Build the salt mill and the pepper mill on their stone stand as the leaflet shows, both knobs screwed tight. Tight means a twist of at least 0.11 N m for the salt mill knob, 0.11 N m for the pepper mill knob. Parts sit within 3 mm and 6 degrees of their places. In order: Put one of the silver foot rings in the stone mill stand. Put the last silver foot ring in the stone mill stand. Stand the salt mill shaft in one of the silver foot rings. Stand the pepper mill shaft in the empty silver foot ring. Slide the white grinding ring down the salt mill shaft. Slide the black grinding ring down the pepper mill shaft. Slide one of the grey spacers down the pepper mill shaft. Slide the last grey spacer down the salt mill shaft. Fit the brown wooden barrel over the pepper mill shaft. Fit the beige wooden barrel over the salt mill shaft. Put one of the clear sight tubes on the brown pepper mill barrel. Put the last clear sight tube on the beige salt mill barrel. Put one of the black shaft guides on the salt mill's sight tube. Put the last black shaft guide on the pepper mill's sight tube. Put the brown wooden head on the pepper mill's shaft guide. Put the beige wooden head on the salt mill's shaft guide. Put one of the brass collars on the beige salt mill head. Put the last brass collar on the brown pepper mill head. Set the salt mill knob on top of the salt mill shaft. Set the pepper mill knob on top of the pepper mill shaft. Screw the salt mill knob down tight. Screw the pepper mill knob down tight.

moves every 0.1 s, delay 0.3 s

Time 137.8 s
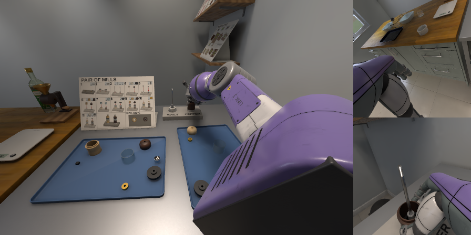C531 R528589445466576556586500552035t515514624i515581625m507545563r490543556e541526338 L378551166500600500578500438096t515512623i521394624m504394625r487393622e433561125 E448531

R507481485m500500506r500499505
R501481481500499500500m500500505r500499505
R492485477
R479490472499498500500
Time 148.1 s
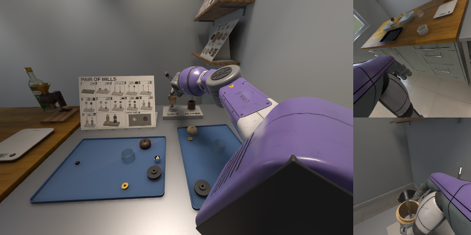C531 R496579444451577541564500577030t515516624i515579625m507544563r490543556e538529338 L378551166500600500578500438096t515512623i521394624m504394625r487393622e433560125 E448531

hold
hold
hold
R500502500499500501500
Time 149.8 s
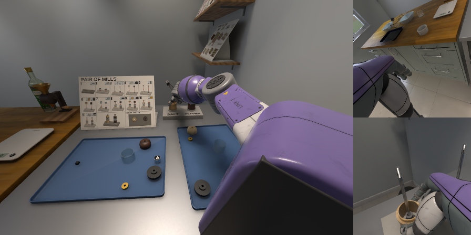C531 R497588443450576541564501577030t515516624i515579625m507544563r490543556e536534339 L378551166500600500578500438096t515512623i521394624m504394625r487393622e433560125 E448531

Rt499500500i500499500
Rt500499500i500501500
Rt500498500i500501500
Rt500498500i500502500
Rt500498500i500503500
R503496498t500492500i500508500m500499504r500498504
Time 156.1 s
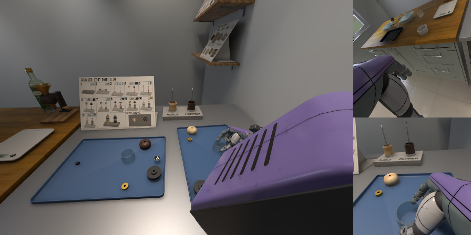C531 R552601358435576502503500600031t515514624i515577626m507544570r490540562e607569262 L378551166500600500578500438096t515512623i521394624m504394625r487393622e433561125 E448531

R500489501
R499488503e503492506
R497486510m500501498r500501498
R494484518500501500500
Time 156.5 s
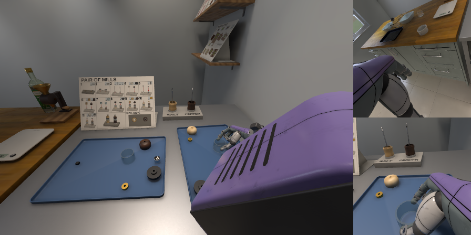C531 R553598359435576502503500600031t515514624i515577625m507544566r490541558e608568263 L378551166500600500578500438096t515512623i521394624m504394625r487393622e433561125 E448531

R492480528500503500500
R490476537500505500500m500501499r500501499
R489475541500508500500
R488473543500511500500
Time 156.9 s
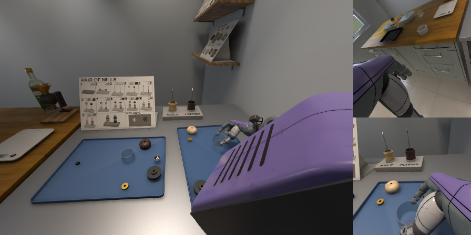C531 R551592364435576503504500600032t515514624i515577625m507545564r490542556e609564271 L378551166500600500578500438096t515512623i521394624m504394625r487393622e433561125 E448531

R487472544501513500500
R487472544501514500500
R487473544501514500500
R487473544500514499500
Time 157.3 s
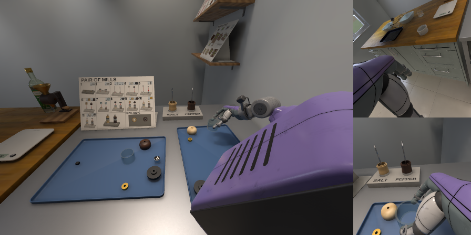C531 R547582380436576509514501599032t515514624i515577625m507545563r490543555e607560285 L378551166500600500578500438096t515512623i521394624m504394625r487393622e433561125 E448531

R487473544500514499500
R487473544501515500500
R487473544501515500500
R488473543500514499500
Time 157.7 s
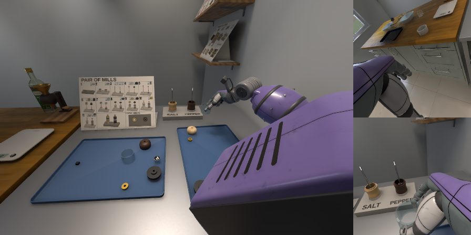C531 R541569402440576523535500594032t515514624i515577625m507545563r490543555e598550307 L378551166500600500578500438096t515512623i521394624m504394625r487393622e433561125 E448531

R488473544500514499500
R488474543501513500500
R488476541501510500500
R490481537501508499500
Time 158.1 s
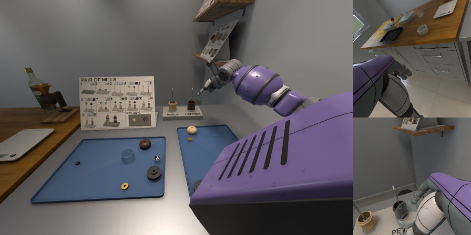C531 R536558419445576533552501586032t515514624i515577625m507545563r490543555e588541319 L378551166500600500578500438096t515512623i521394624m504394625r487393622e433561125 E448531

R491487533501505499500
R493495528500503499500t500516498e461488514
R496507519500502500500
R498519511
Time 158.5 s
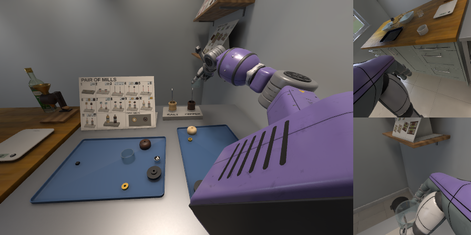C531 R530547438451576542565500576032t515514624i515577625m507545563r490543555e566525332 L378551166500600500578500438096t515512623i521394624m504394625r487393622e433561125 E448531

R500527505
R501533501
R501538500
R501538500
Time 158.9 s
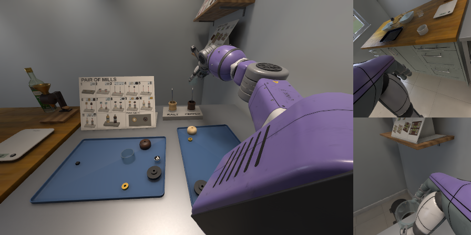C531 R528551445451576543566500575032t514514624i515577625m507545563r490543555e559526335 L378551166500600500578500438096t515512623i521394624m504394625r487393622e433561125 E448531

R501533500
R501526500
R500518500
R500511500
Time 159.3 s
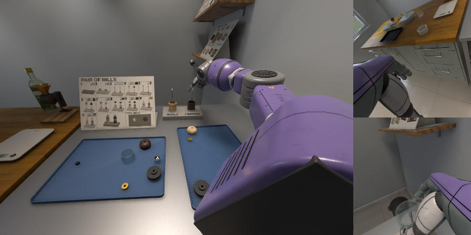C531 R528567446451576543566500575032t514514624i515577625m507545563r490543555e560531335 L378551166500600500578500438096t515512623i521394624m504394625r487393622e433561125 E448531

hold
hold
hold
R500502500
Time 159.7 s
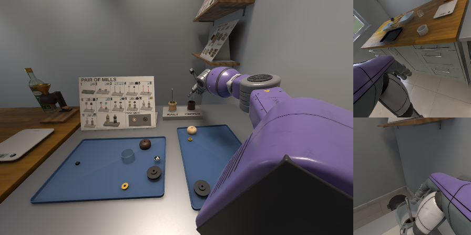C531 R529574446451576543566500575032t514514624i515577625m507545563r490543555e560532335 L378551166500600500578500438096t515512623i521394624m504394625r487393622e433561125 E448531

R500505500
R500508500
R500508500
R500509500e497497501
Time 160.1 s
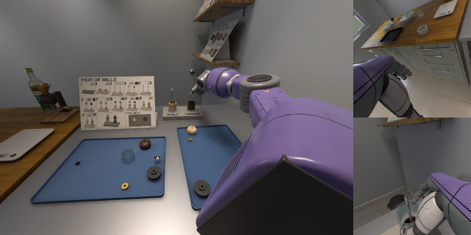C531 R529575446451576543566500575032t514514624i515577625m507545563r490543555e560532335 L378551166500600500578500438096t515512623i521394624m504394625r487393622e433561125 E448531

R499508500
R499506500
R500506499
hold
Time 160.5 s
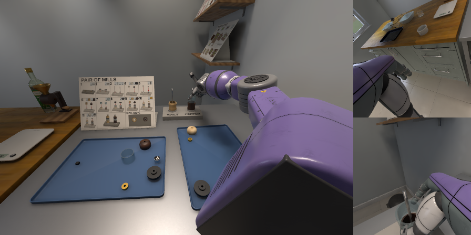C531 R528579446451576543566500575032t514514624i515577625m507545563r490543555e559532335 L378551166500600500578500438096t515512623i521394624m504394625r487393622e433561125 E448531

hold
hold
Rt500508499i501493499
Rt501500500i500499500
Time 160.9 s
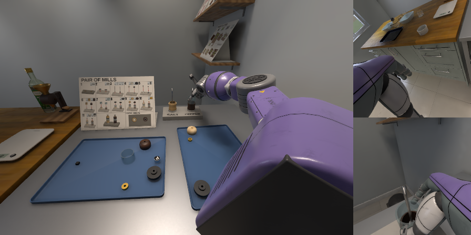C531 R528580445451576543566500575032t514514624i515577625m507545563r490543555e559533335 L378552166500600500578500438096t515512623i521394624m504394625r487393622e433561125 E448531

Rt500499500i500501500
Rt500498500i500501500
Rt500498500i500502500
Rt500497500i500503500
R503496498t500493500i500509500m500499504r500499504
R505491495m500498507r500499505
R509485491t500496500m500498507r500499505
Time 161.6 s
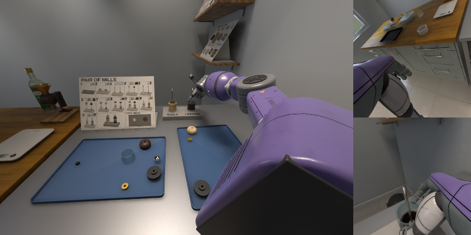C531 R528580445451576543566500575037t515511624i515580625m507545563r490543555e559533335 L378552166500600500578500438096t515512623i521394624m504394625r487393622e433561125 E448531

R512481488m500499507r500499506
R507483482500499501500r500499505
R498487475r500499504
R487492466500497500500
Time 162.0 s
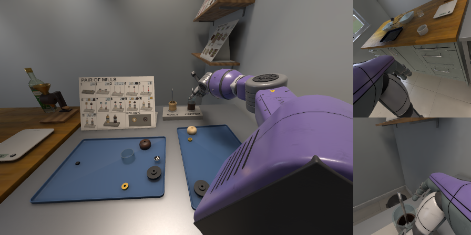C531 R532574442452576543566500575045t515505624i515588625m507543571r490541561e566531333 L378552166500600500578500438096t515512623i521394624m504394625r487393622e433561125 E448531

R478498461500494500500m500500501r500500501
R472503458500491500500r500500501
R470507458499489500500
R468508459499487500500
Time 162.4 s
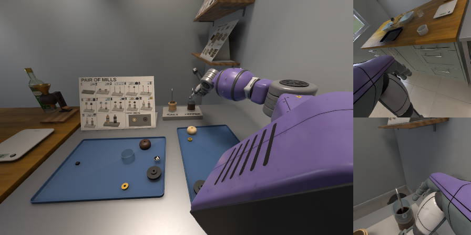C531 R527571428449576541563500578046t515505624i515588625m507543574r490540565e579535326 L378552166500600500578500438096t515512623i521394624m504394625r487393622e433561125 E448531

R468508458499486500500
R468508458499485500500
R469508459499485500500
R468508459499485500500e507501495
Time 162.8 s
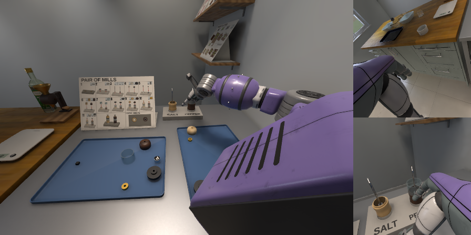C531 R516573412444576533551500586046t515505624i515588625m507543574r490540566e584539323 L378552166500600500578500438096t515512623i521394624m504394625r487393622e433561125 E448531

R468508458499484500500
R468508458499485500500
R468507458500485500500
R468507459500485500500
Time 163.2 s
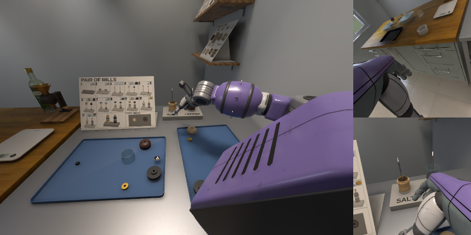C531 R502576394439576520531500595046t515505624i515588625m507543574r490540566e587542320 L378552166500600500578500438096t515512623i521394624m504394625r487393622e433561125 E448531

R469507459499485500500
R468507459499485500500
R467507458500485500500
R468508460500488500500
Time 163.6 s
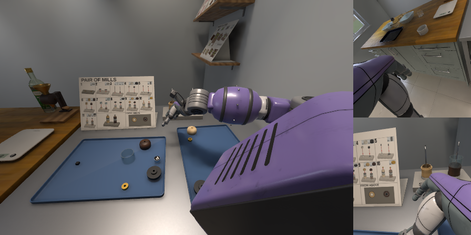C531 R488579375436576507510500600046t515505624i515588625m507543574r490540566e587542320 L378551166500600500578500438096t515512623i521394624m504394625r487393622e433561125 E448531

R468509462499490500500
R470512467499492500500
R473515474500495501500
R477516481500497501500e474490514
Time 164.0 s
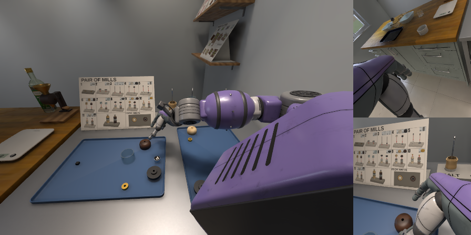C531 R472583355436577493489500599046t515505624i515588625m507543574r490540566e581538325 L378551166500600500578500438096t515512623i521394624m504394625r487393622e433561125 E448531

R482515488e477494511
R488511494e483499507
R493507497
R497503499
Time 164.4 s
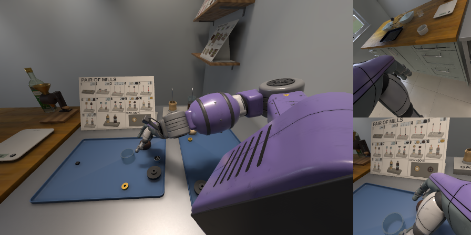C531 R463589346436576489484500599046t515505624i515588625m507543574r490540566e570533331 L378551166500600500578500438096t515512623i521394624m504394625r487393622e433561125 E448531

R499501501
R500500501
hold
hold
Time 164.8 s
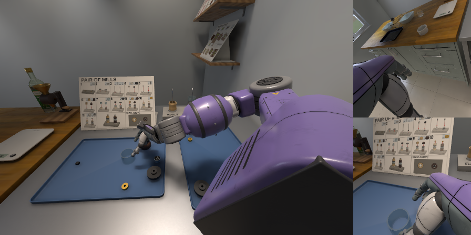C531 R461591345436576489484500599046t515505624i515588625m507543574r490540566e567533332 L378551166500600500578500438096t515512623i521394624m504394625r487393622e433561125 E448531

R497503499
R494507499500499499500
R489513498
R486517497
R486516498
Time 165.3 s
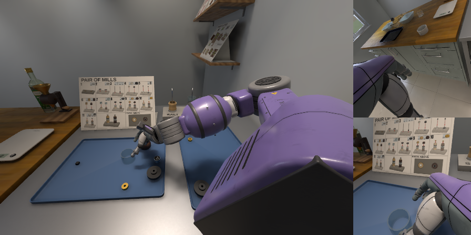C531 R460592345436576489483500599046t515505624i515588625m507543574r490540566e566533333 L378551166500600500578500438096t515512623i521394624m504394625r487393622e433561125 E448531

R489513498
R492509499
R495506499
hold
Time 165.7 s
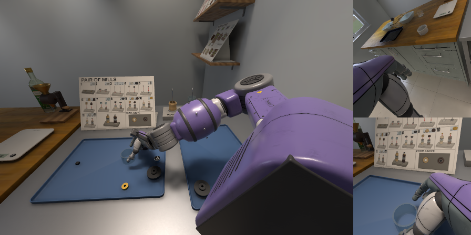C531 R454598345437577489483500598046t515505624i515588625m507543574r490540566e558533336 L378551166500600500578500438096t515512623i521394624m504394625r487393622e433561125 E448531

hold
hold
Rt500505500i500494500
Rt500510500i500489500
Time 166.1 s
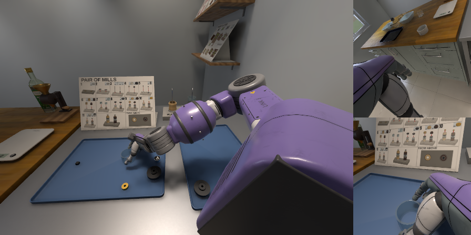C531 R453601344437577489483500598046t515505624i515588625m507543574r490540566e554533337 L378551166500600500578500438096t515512623i521394624m504394625r487393622e433561125 E448531

Rt500511500i500489500
Rt500503500i500495500
Rt500498500
Rt501504499i501494499m500500499r500500499
Rt501511499i501488499m500500497r500500497
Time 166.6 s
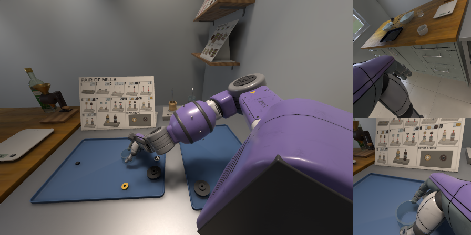C531 R453601344437577489483500598035t515511625i515579625m507543574r490540566e554533337 L378551166500600500578500438096t515512623i521394624m504394625r487393622e433561125 E448531

Rt501514499i501486498
Rm500500497r500500497
Rt501516498i502484497m500500497r500500497
Rm500500497
R499499500m500500497r500500497
R499495500
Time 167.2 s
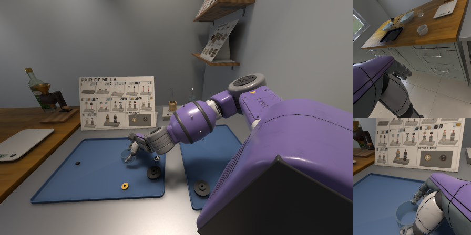C531 R453601344437577489483500598032t515513624i515576625m507543570r490540562e554533337 L378551166500600500578500438096t515512623i521394624m504394625r487393622e433561125 E448531

R500489500m500500497r500501497
R502481502
R503474507m500500497r500501498
R508470517500502500500
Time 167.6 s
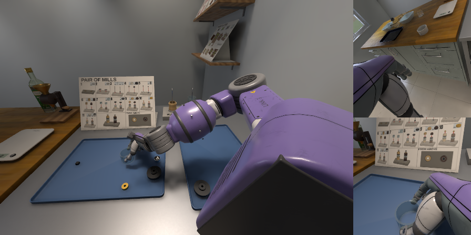C531 R452599344437577489483500598032t515513624i515576625m507543567r490540559e554533337 L378551166500600500578500438096t515512623i521394624m504394625r487393622e433561125 E448531

R513469528500504500500m500501498r500501498
R516473536500506500500
R518477541500508500500
R519479543500511500500
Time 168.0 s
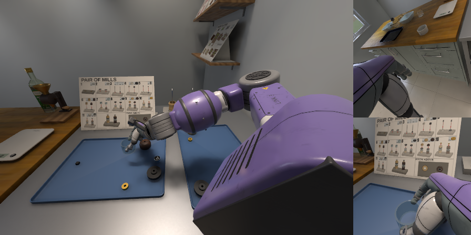C531 R455588349437577490485500599032t515513624i515576625m507543564r490542557e560530335 L378551166500600500578500438096t515512623i521394624m504394625r487393622e433561125 E448531

R520479544500513500500
R520479543500514500500
R519479542500515500500
R519479542501515499500
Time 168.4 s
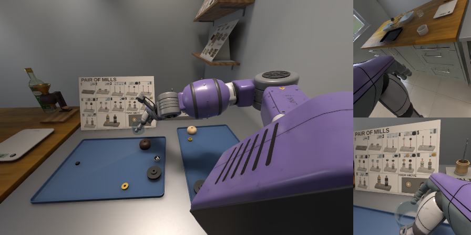C531 R463578367436577499498500600032t515513624i515576625m507544563r490542556e567529332 L378551166500600500578500438096t515512623i521394624m504394625r487393622e433561125 E448531

R519479543501514499500
R519480543500514500500e493496503
R518480542500514500500
R518480542501514500500
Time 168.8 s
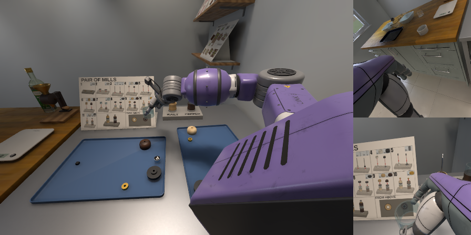C531 R472567389438577514522500598032t515513624i515576625m507544563r490542556e568527332 L378551166500600500578500438096t515512623i521394624m504394625r487393622e433561125 E448531

R518479542501515500500
R519480543500515500500
R518480542500514500500
R518479543501513499500
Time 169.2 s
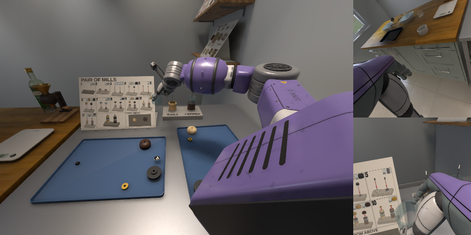C531 R479560406441577525539500592032t515513624i515576625m507544563r490542556e564525333 L378551166500600500578500438096t515512623i521394624m504394625r487393622e433561125 E448531

R518480542501512499500
R518482541501509500500
R517485538501507500500
R514492533501505500500
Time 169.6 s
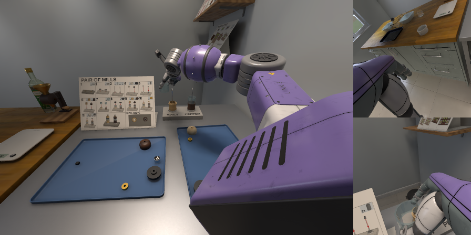C531 R489550427448577537559501581032t515513624i515576625m507544563r490542556e552518335 L378551166500600500578500438096t515512623i521394624m504394625r487393622e433561125 E448531

R510501526
R507511517
R504520510
R502528505
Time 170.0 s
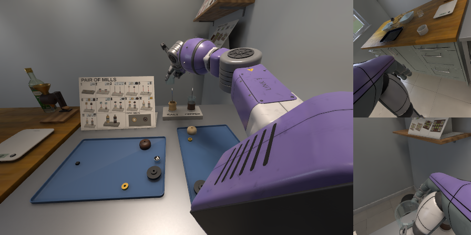C531 R495546440450577541564501577032t515513624i515576625m507544563r490542556e542517336 L378551166500600500578500438096t515512623i521394624m504394625r487393622e433561125 E448531

R500533501500501500500
R500537500
R500536500
R500532500
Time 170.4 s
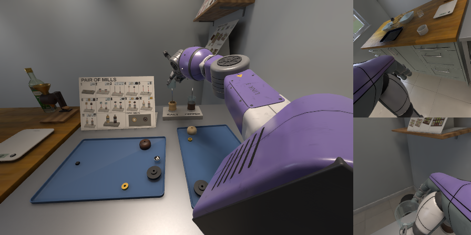C531 R496558444451577541565500576032t515513624i515576625m507544563r490542556e538522338 L378551166500600500578500438096t515512623i521394624m504394625r487393622e433561125 E448531

R500526500
R500518500
R500510500
R500504499
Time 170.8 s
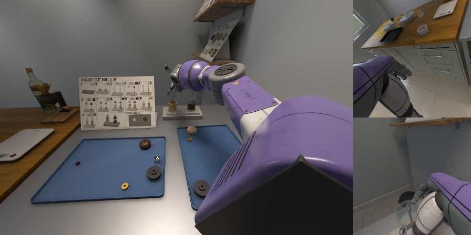C531 R496570444451577541565500576032t515513624i515576625m507544563r490542556e539526338 L378551166500600500578500438096t515512623i521394624m504394625r487393622e433561125 E448531

hold
hold
hold
R502502501
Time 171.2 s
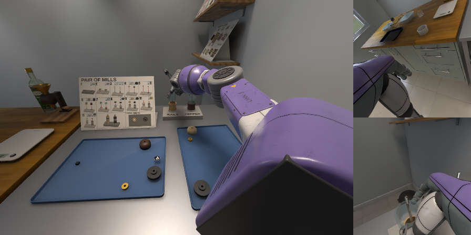C531 R496574444451577541565500576032t515513624i515576625m507544563r490542556e538529338 L378551166500600500578500438096t515512623i521394624m504394625r487393622e433561125 E448531

R503505502
R502508501
R501508500
R501509500
R501509500
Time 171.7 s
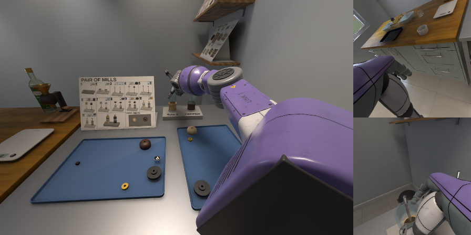C531 R497575444451577541565500576032t515513624i515576625m507544563r490542556e538529338 L378551166500600500578500438096t515512623i521394624m504394625r487393622e433561125 E448531

R500507500
R499506500
hold
R500501500
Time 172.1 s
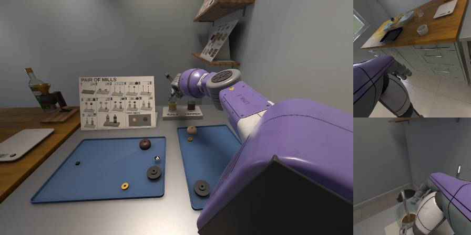C531 R497579444451577541565500576032t515513624i515576625m507544563r490542556e538531339 L378551166500600500578500438096t515512623i521394624m504394625r487393622e433561125 E448531

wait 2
Rt500508499i501492499
Rt499500500i500500501
Rt500499500i500501500
Rt500499500i500502500
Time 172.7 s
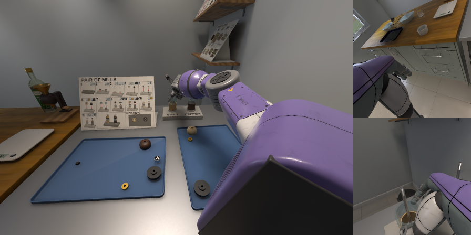C531 R497580444451577541565500576032t515513624i515576625m507544563r490542556e538531339 L378551166500600500578500438096t515512623i521394624m504394625r487393622e433561125 E448531

Rt500498500i500502499
R500499500t500497500i500503500
R502496498t500492500i500509500m500499504r500499504
R505492495t500494500m500499507r500499505
R510485491t500497500m500499508r500499505e525493498
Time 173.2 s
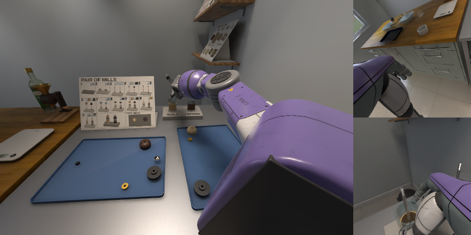C531 R497580444451577541565500576037t515510624i515580625m507544563r490542556e538531339 L378551166500600500578500438096t515512623i521394624m504394625r487393622e433561125 E448531

R513480487500499500500m500500506r500499506
R513481479500498500500i500501500m500500504r500499505
R509487469500497500500r500499504
R504496459500494500500
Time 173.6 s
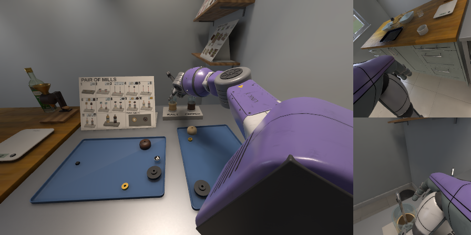C531 R501574440451577541564500576045t515505624i515588625m507543571r490541562e548528337 L378551166500600500578500438096t515512623i521394624m504394625r487393622e433561125 E448531

R500502453500490500500r500500501
R498507450499485500500m499501501
R496509451499483500500
R496510453499481500500
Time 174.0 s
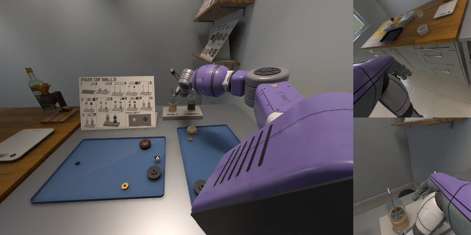C531 R503571426449577539559499580045t515505624i515588625m507543573r490540565e562527334 L378551166500600500578500438096t515512623i521394624m504394625r487393622e433561125 E448531

R496509455499481500500
R496509456499480501500
R496509456499480501500e525516479
R496509456500481500500e522514479
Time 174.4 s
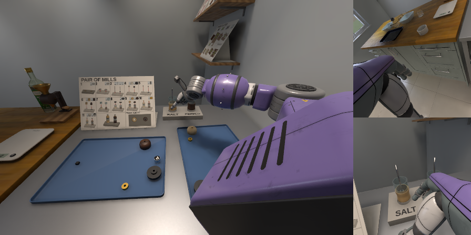C531 R502574405441577525538499592046t515505624i515588625m506544574r490540566e579536326 L378551166500600500578500438096t515512623i521394624m504394625r487393622e433561125 E448531

R495510456500481500500
R495509456499480500500
R495509456499480500500
R496509457499481500500
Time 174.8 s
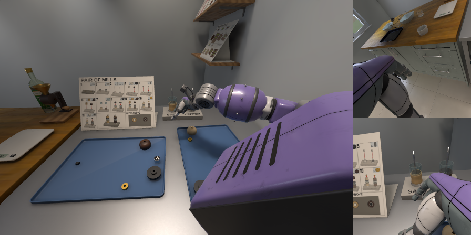C531 R499578384436577506508499600046t515505624i515588625m506544574r490540566e592546315 L378552166500600500578500438096t515512623i521394624m504394625r487393622e433561125 E448531

R496509456499481500500
R495509456499481500500e510502486
R495509456500481500500e509500487
R494510453500482500500e509501487
